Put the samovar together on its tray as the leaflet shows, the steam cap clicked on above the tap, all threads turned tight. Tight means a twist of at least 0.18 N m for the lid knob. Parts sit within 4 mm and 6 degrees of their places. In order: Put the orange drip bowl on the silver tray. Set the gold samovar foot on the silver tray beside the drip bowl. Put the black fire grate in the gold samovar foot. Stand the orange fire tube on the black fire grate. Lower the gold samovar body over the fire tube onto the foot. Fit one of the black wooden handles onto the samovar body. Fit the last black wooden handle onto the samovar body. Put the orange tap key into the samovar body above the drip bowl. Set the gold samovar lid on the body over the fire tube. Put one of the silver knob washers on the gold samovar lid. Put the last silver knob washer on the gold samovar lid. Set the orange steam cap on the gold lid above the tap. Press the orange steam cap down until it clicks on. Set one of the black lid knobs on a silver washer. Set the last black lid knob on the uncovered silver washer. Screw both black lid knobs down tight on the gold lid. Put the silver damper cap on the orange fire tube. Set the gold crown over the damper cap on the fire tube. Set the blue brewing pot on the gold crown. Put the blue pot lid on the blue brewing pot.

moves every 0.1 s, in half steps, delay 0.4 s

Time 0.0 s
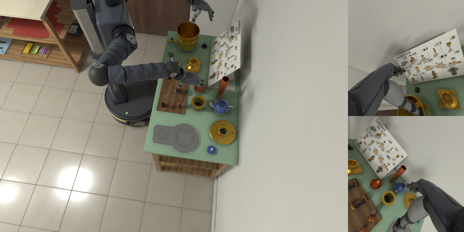C565 R526748414500600500598500522096t515488623i521606624m504606625r487607622l472604602e426688389 L547734518500600500402500478096t515512623i521394624m504394625r487393622l472396602e492698587

hold
R500494500 L500494500
R500482500e500482500 L500482500e500482500
R500466500e500464500 L500466500e500466500
R498452501e500456500 L498452501e500456500
R498446501e498458501 L498446501e499452498
R500450500e498458501 L498450501e497454499
R500462500e500460500 L500462500e500460500
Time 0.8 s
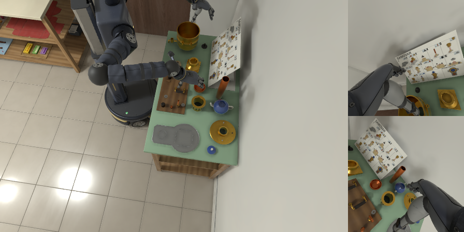C565 R526745414500600500598500522096t515488623i521606624m504606625r487607622l472604602e426687389 L548731518500600500402500478096t515512623i521394624m504394625r487393622l472396602e492697587

R500464500e500460500 L500464500e501462502
R501464502e500460500 L500464500e501462502
R500472500e502460499 L501472502e503466501
hold
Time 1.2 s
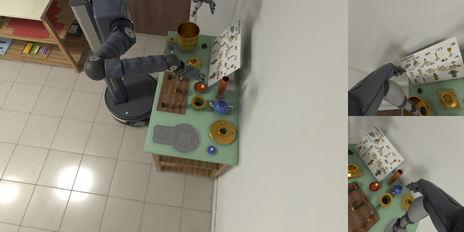C565 R526735414500600500598500522096t515488623i521606624m504606625r487607622l472604602e426678389 L547721518500600500402500478096t515512623i521394624m504394625r487393622l472396602e492687587

hold
L500502500
hold
hold
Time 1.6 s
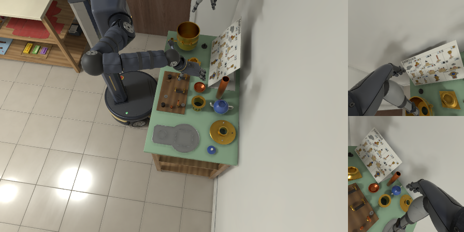C565 R526728414500600500598500522096t515488623i521606624m504606625r487607622l472604602e426668389 L547714519500600500402500478096t515512623i521394624m504394625r487393622l472396602e492678587

hold
B500500496
B500500489
B500500480
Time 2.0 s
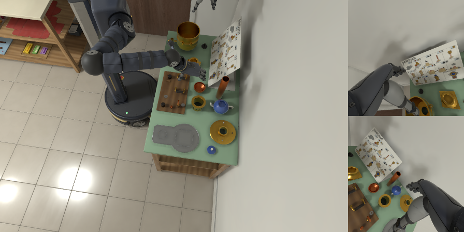C565 R526728414500600500598500522096t515488623i521606624m504606625r487607622l472604602e426668389 L547714518500600500402500478096t515512623i521394624m504394625r487393622l472396602e492678587

B500500473
R497500499 L499500496 B500500466
R497498499 B500500459
R497498499 L499500498 B500500453
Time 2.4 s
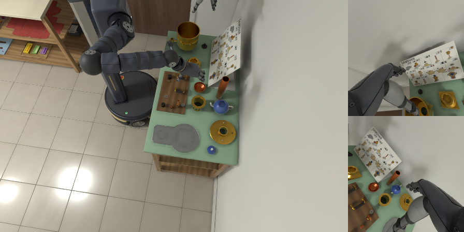C565 R523728411500600500598500519096t515488623i521606624m504606625r487607622l472604602e423668388 L548714515500600500402500481096t515512623i521394624m504394625r487393622l472396602e494678585

B500500447
B500500441
L497498499 B500500436
B500500432
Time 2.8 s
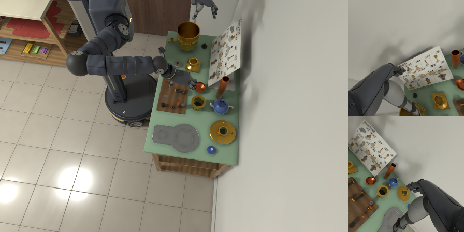C565 R510728398500600500600500507096t515488623i521606624m504606625r487607622l472604602e407668388 L547714498500600500400500493096t515512623i521394624m504394625r487393622l472396602e502678574

R498500501 B500500428
R498500501 B500500424
B500500420
B500500418
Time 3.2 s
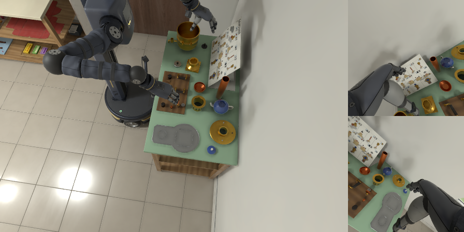C565 R490728383500600500600500491096t515488623i521606624m504606625r487607622l472604602e390668390 L542714476500600500400500509096t515512623i521394624m504394625r487393622l472396602e509678561

B500500417
R498498501 B500500416
L500500500 B500500416
B500500416
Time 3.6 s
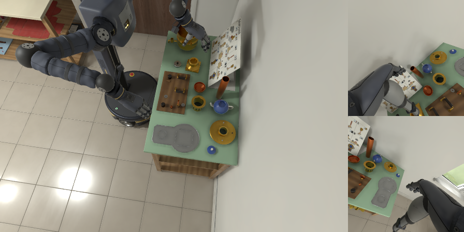C565 R453728366500600500594500465096t515488623i521606624m504606625r487607622l472604602e355668401 L528714442500600500406500535096t515512623i521394624m504394625r487393622l472396602e519678530

B500500417
B500500419
B500500422
B500500425
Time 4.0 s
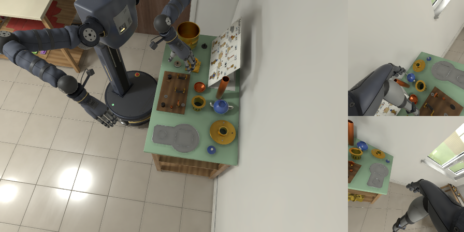C565 R414728361500600500582500442096t515488623i521606624m504606625r487607622l472604602e329668418 L506714415500600500418500558096t515512623i521394624m504394625r487393622l472396602e520678502

B500500429
B500500434
B500500438
R503500501 B500500443
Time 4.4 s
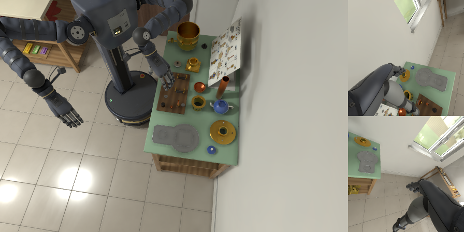C565 R382728363500600500568500427096t515488623i521606624m504606625r487607622l472604602e313668435 L483714397500600500432500573096t515512623i521394624m504394625r487393622l472396602e516678482

B500500449
R502500499 L503498501 B500500456
B500500463
L503500501 B500500470
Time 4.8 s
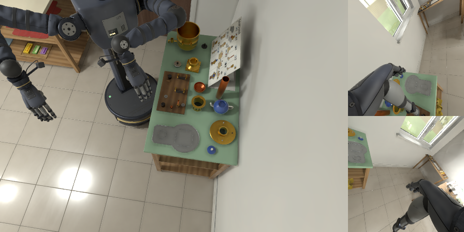C565 R350728373500600500550500414096t515488623i521606624m504606625r487607622l472604602e296668461 L456714384500600500450500586096t515512623i521394624m504394625r487393622l472396602e505678457

L503500501 B500500477
R504498499 B500500484
L504500501 B500500492
hold
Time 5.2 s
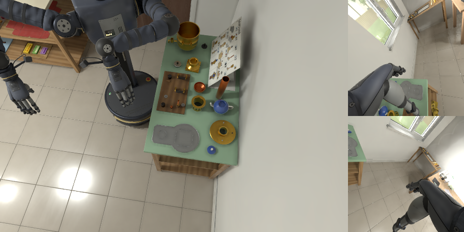C565 R335728380500600500541500409096t515488623i521606624m504606625r487607622l472604602e292668472 L442714380500600500459500591096t515512623i521394624m504394625r487393622l472396602e499678449

hold
R503500501
hold
hold
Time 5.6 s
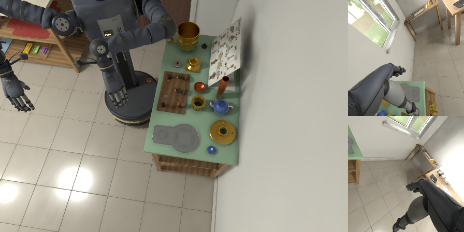C565 R330728383500600500537500407096t515488623i521606624m504606625r487607622l472604602e290668478 L437714378500600500463500593096t515512623i521394624m504394625r487393622l472396602e496678444

hold
R502500499
R503502495500498500500
R503504489500496500500
R505506482497494499500e489524480
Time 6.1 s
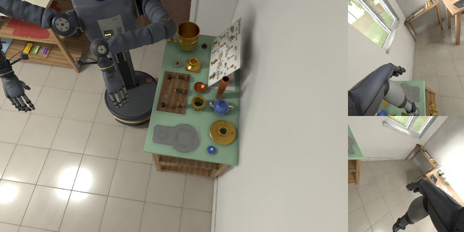C565 R331728383500600500537500407096t515488623i521606624m504606625r487607622l472604602e290668478 L437714378500600500463500593096t515512623i521394624m504394625r487393622l472396602e496678444

R507508477497492499500e486534475
R510510472497490499500e487538466
R514512466498488501500e486542458
R519514460497486499500e488548451
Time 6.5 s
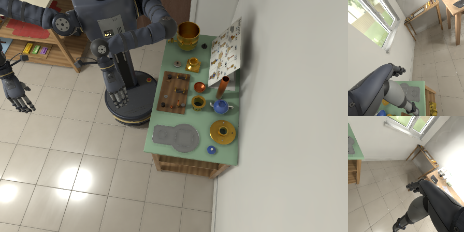C565 R331729381500600500539500408096t515488623i521606624m504606625r487607622l472604602e290669476 L437714379500600500463500593096t515512623i521394624m504394625r487393622l472396602e496678444

R523518455497486499500e491554446
R528520451496484499500e495558441
R533520447496482499500e500564435
R540524447497482499500e507568430
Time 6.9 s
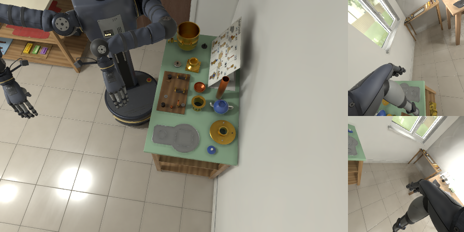C565 R334732373501600498548498412096t515488623i521606624m504606625r487607622l472604602e286680466 L437714379500600500463500593096t515512623i521394624m504394625r487393622l472396602e496678444

R547526445497482499500e514572426
R555526444496480499500
R565526443496480499500
R573530447497480499500
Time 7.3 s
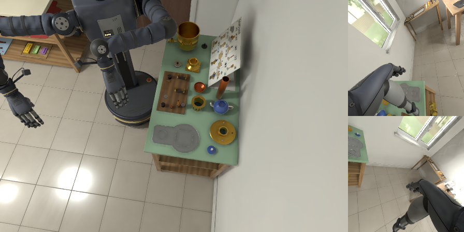C565 R341737362503600496559495419096t515488623i521606624m504606625r487607622l472604602e286694452 L437714379500600500463500593096t515512623i521394624m504394625r487393622l472396602e496678444

R581528451497478499500
R588526454498478501500
R596524458500478500500
R602524465500476500500
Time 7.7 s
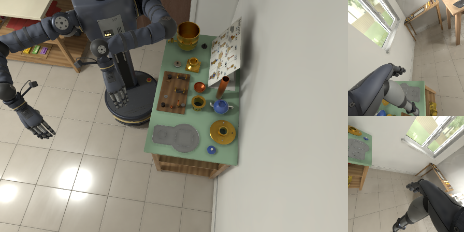C565 R355743350504600495570493429096t515488623i521606624m504606625r487607622l472604602e293710434 L437714378500600500463500593096t515512623i521394624m504394625r487393622l472396602e496678444

R606522472500476500500e584548437
R610518481500478500500e589546444
R609516487501478502500e593536449
R608512494499478503500e591526456
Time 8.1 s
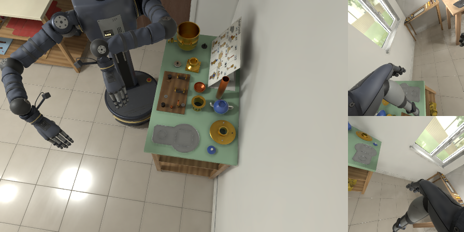C565 R375748340505600496581493442096t515488623i521606624m504606625r487607622l472604602e309722417 L437714378500600500463500593096t515512623i521394624m504394625r487393622l472396602e496678444

R606510501499478503500e589520463
R601508507501478504500e587516470
R594504511501478504500e582510475
R587504516501480504500e576508481
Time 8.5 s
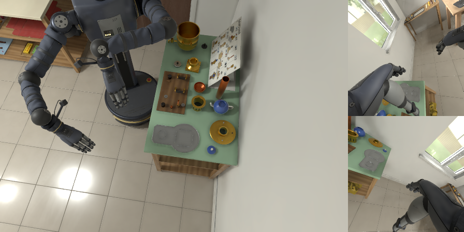C565 R399752337505600497590495457096t515488623i521606624m504606625r487607622l472604602e329730406 L437714378500600500463500593096t515512623i521394624m504394625r487393622l472396602e496678444

R577502517501484502500e567506486
R567502518501486502500e558506491
R556500517501486502500e551502494
R545500515501490502500e542500495
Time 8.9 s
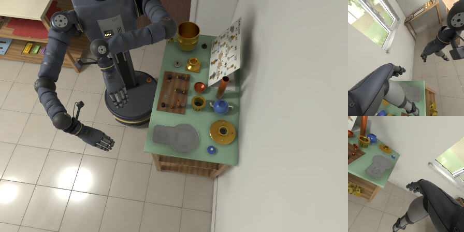C565 R420754339502600499596498472096t515488623i521606624m504606625r487607622l472604602e347732400 L437714378500600500463500593096t515512623i521394624m504394625r487393622l472396602e496678444

R533498510501492502500e531500498
R521500508
R510500505500498500500
hold
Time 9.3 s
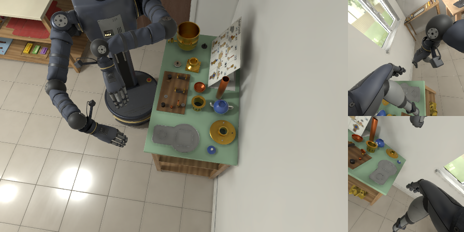C565 R432754343500600500598500482096t515488623i521606624m504606625r487607622l472604602e358733399 L437714378500600500463500593096t515512623i521394624m504394625r487393622l472396602e496678444

hold
hold
hold
L527506519
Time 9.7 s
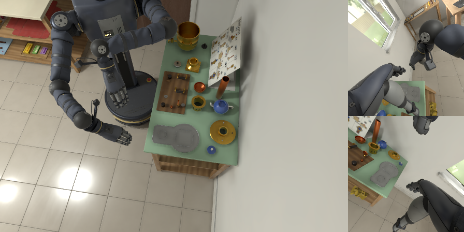C565 R435754344500600500599500484096t515488623i521606624m504606625r487607622l472604602e361733399 L437714378500600500463500593096t515512623i521394624m504394625r487393622l472396602e496678444

L554512537
R503498501 L577518550
L588520557
L591520561
L589522559
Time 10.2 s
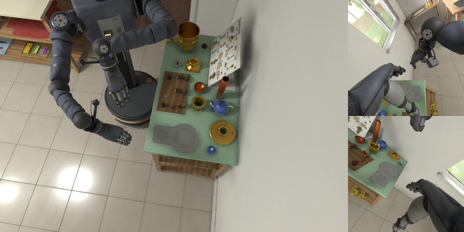C565 R435754344500600500599500484096t515488623i521606624m504606625r487607622l472604602e361733399 L441715381500600500463500593096t515512623i521394624m504394625r487393622l472396602e499678445

L588522557
L586520556
L573516550
L557512538
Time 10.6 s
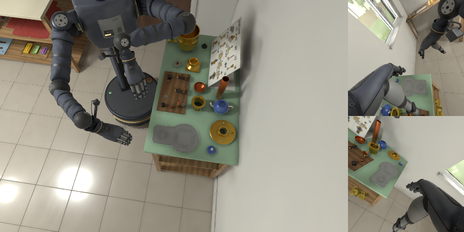C565 R435754344500600500599500484096t515488623i521606624m504606625r487607622l472604602e361733399 L462720395500600499463500593096t515512623i521394624m504394625r487393622l472396602e523683459

L530506520
hold
L497500499
hold
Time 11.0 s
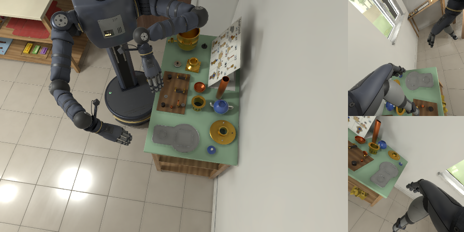C565 R436754344500600500599500484096t515488623i521606624m504606625r487607622l472604602e361733399 L478724405500600500463500593096t515512623i521394624m504394625r487393622l472396602e536687473

hold
L498500501501500502500
L492504502502500506500
L484510503501500510500
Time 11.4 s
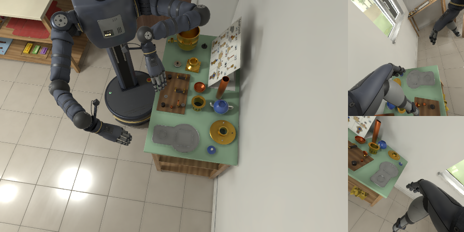C565 R435754344500600500599500484096t515488623i521606624m504606625r487607622l472604602e361733399 L479724406500600500463500593096t515512623i521394624m504394625r487393622l472396602e537687474

L477514506503502516500
L469516508506502523500
L459520511508500531500
L452520516509500535500
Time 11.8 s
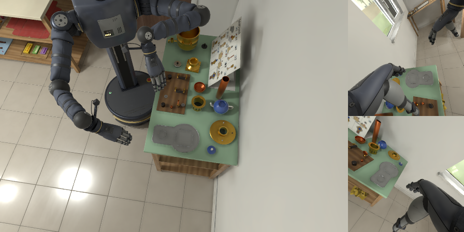C565 R435754344500600500599500484096t515488623i521606624m504606625r487607622l472604602e361733399 L477725406496600501463498593096t515512623i521394624m504394625r487393622l472396602e537688474

L447518517511498541500e509544501
L441514519513498546500e506552500
L437510525515496552500
L433502528519494557500
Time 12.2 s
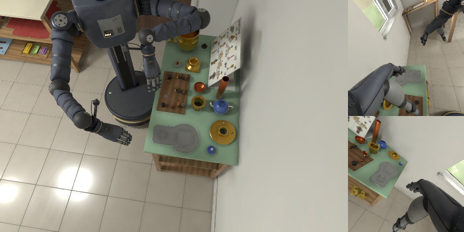C565 R435754344500600500599500484096t515488623i521606624m504606625r487607622l472604602e361733399 L468729409475597507466485593096t515512623i521394624m504394625r487393622l472396602e538693474

L434492530522492562500
L436482529526490567500e504566513
L442472527529486570500e504572518
L451460524534484573500e501572521
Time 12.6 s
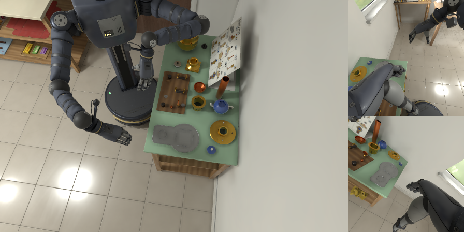C565 R435754344500600500599500484096t515488623i521606624m504606625r487607622l472604602e361733399 L453731414441579515473462589096t515512623i521394624m504394625r487393622l472396602e539704474

L463448521537482576500e500568527
L476440516543480579500e500570534
L492434509546480582500e498570539
L512432498551478584500e496570546
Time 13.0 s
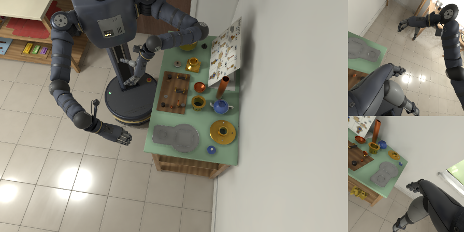C565 R435754344500600500599500484096t515488623i521606624m504606625r487607622l472604602e361733399 L440724420411541520489438577096t515512623i521394624m504394625r487393622l472396602e540715477

L534436489555478585500e493568551
L555442482557478584500e491566556
L575452473560476586500e488564561
L593466468562476587500e488558565
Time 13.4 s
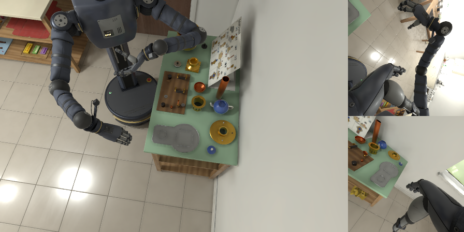C565 R435754344500600500599500484096t515488623i521606624m504606625r487607622l472604602e361733399 L436708422403478509523419554096t515512623i521394624m504394625r487393622l472396602e540730483

L606484465562478587500e485554570
L619504465562478587500
L627526469563478589500
L631548476563478589500
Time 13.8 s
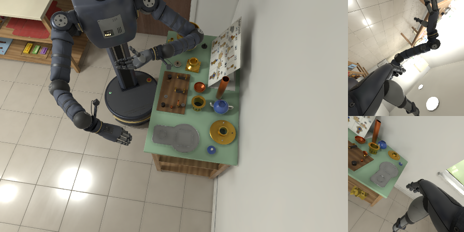C565 R435754344500600500599500484096t515488623i521606624m504606625r487607622l472604602e361733399 L451695416436428472566430527096t515512623i521394624m504394625r487393622l472396602e538743495

L631568482562478587500
L627584494559476584500
L620600505557474584500
L611610518555474583500
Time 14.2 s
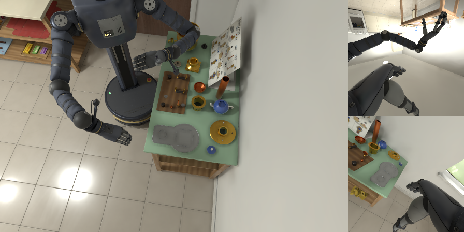C565 R435754344500600500599500484096t515488623i521606624m504606625r487607622l472604602e361733399 L483699406501434425597483517096t515512623i521394624m504394625r487393622l472396602e535755515

L603618532553472584500
L595622547553468586500
L589618559553462586500e485488564
L576604566549460581500
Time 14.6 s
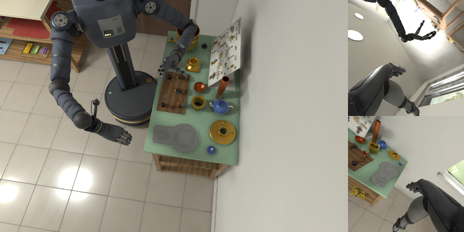C565 R435754344500600500599500484096t515488623i521606624m504606625r487607622l472604602e361733399 L511722406543487411587531537096t515512623i521394624m504394625r487393622l472396602e531757533

L559584565543460574500
L543562562538460563500
L531544557533462555500
L522530554529466550500
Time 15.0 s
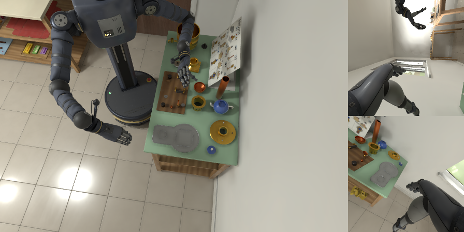C565 R435754344500600500599500484096t515488623i521606624m504606625r487607622l472604602e361733399 L531749419552551431544553572096t515512623i521394624m504394625r487393622l472396602e528754547

L514522550527468544500e512482504
L509516547525470538500e513482502
L504510545521474533500e511486503
L499508542520476529500
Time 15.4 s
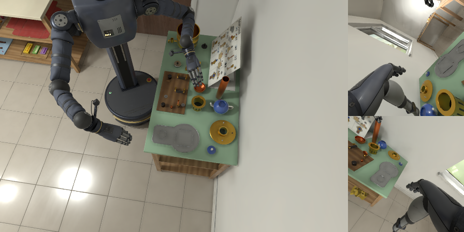C565 R435754344500600500599500484096t515488623i521606624m504606625r487607622l472604602e361733399 L538762433537585461499542591096t515512623i521394624m504394625r487393622l472396602e528751551

L498506540519478525500
L497502537518480522500
L496500533514484518500
L496498527513486515500
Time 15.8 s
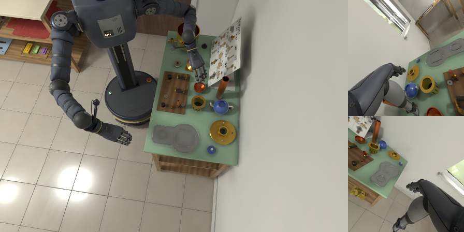C565 R435754344500600500599500484096t515488623i521606624m504606625r487607622l472604602e361733399 L538765443520596480474525593096t515512623i521394624m504394625r487393622l472396602e530749552

L495500523513488513500
L495498518509492510500
L496498514506494506500
L498500507503496503500
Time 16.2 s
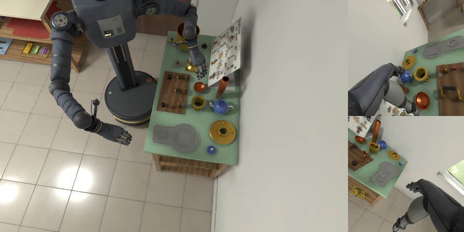C565 R435754344500600500599500484096t515488623i521606624m504606625r487607622l472604602e361733398 L537766451506600493458509590096t515512623i521394624m504394625r487393622l472396602e531747552

L499500503
hold
hold
hold
